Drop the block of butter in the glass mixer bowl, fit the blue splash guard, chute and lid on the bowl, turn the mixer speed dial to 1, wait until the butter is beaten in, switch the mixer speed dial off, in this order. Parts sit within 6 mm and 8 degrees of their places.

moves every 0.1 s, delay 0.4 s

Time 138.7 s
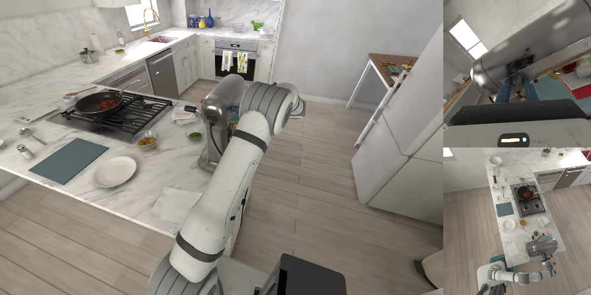C542 R513606424405516526530542586027e522556340 E430542

hold
hold
hold
hold
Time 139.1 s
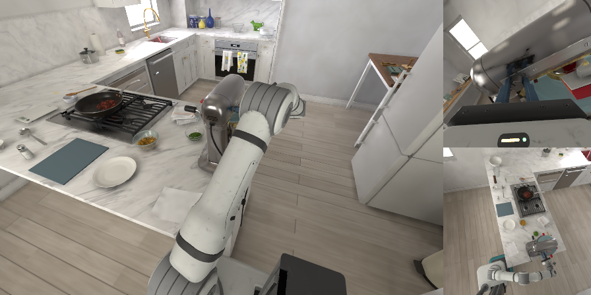C542 R513606424405516526530542586027e522556340 E430542

hold
hold
hold
hold
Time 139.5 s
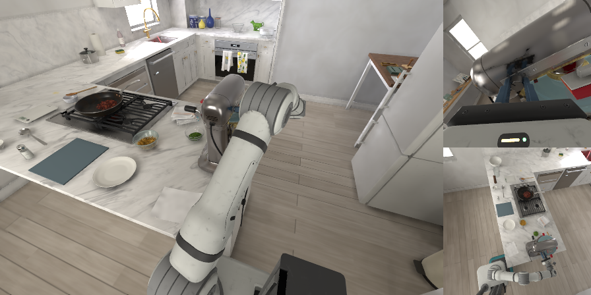C542 R513606424405516526530542586027e522556340 E430542

hold
hold
hold
hold
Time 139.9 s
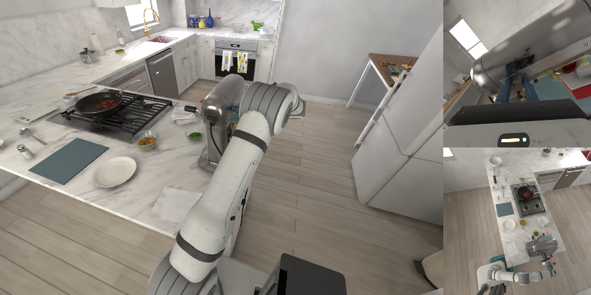C542 R513606424405516526530542586027e522556340 E430542

hold
hold
hold
hold
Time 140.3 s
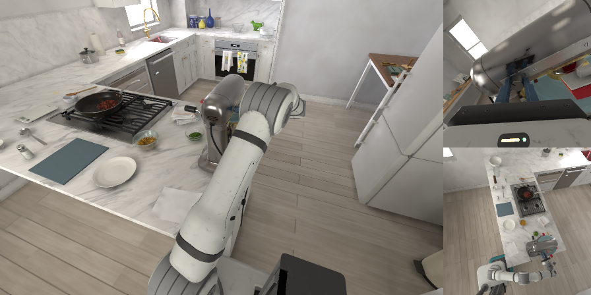C542 R513606424405516526530542586027e522556340 E430542

hold
hold
hold
hold
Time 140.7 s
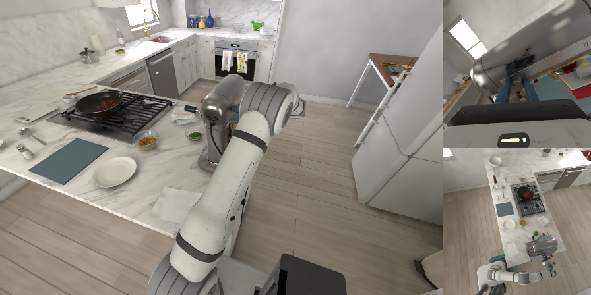C542 R513606424405516526530542586027e522556340 E430542

hold
hold
hold
hold
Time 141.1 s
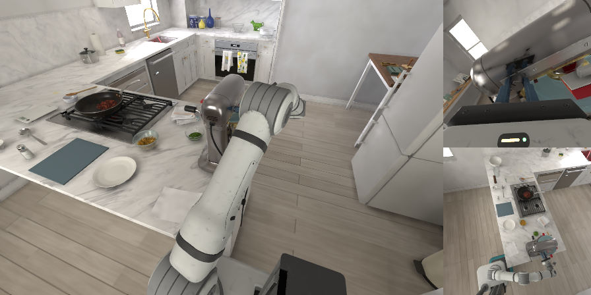C542 R513606424405516526530542586027e522556340 E430542

hold
hold
hold
hold
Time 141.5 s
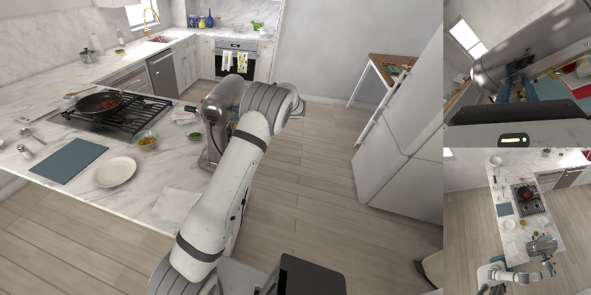C542 R513606424405516526530542586027e522556340 E430542

hold
hold
hold
hold
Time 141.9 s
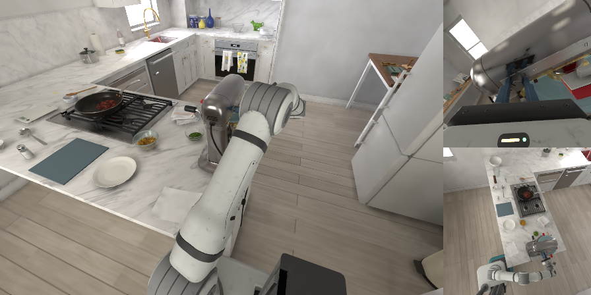C542 R513606424405516526530542586027e522556340 E430542

hold
hold
hold
hold
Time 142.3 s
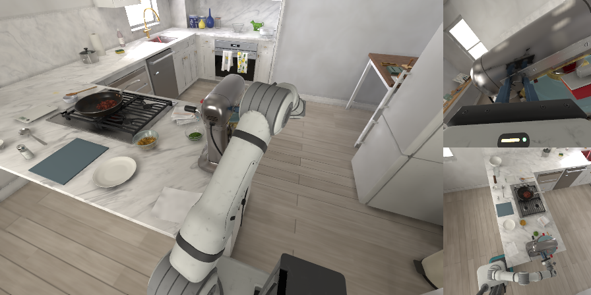C542 R513606424405516526530542586027e522556340 E430542

hold
hold
hold
hold
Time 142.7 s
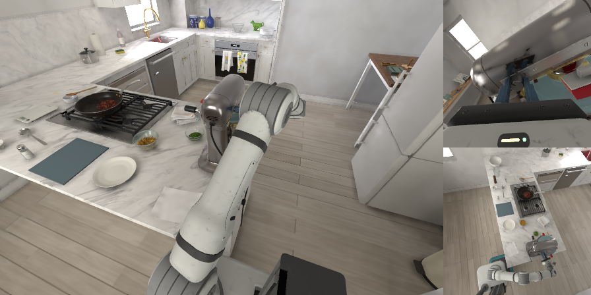C542 R513606424405516526530542586027e522556340 E430542

hold
hold
hold
hold
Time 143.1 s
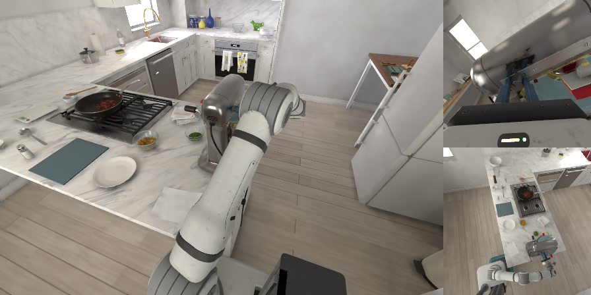C542 R513606424405516526530542586027e522556340 E430542

hold
hold
hold
hold
